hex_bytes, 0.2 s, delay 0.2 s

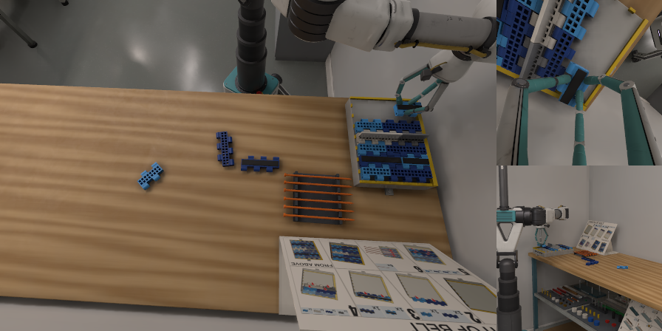R 487 601 416, 0 100 -1, 6 1 100, 24, tips 0 -24 198, 13 8 200, -13 8 199. Base. Camera 682, 0 94 34, 100 0 0

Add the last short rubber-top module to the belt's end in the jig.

7E37FE85A96380281EF2D8007E480182581080D7E381A80E800800800
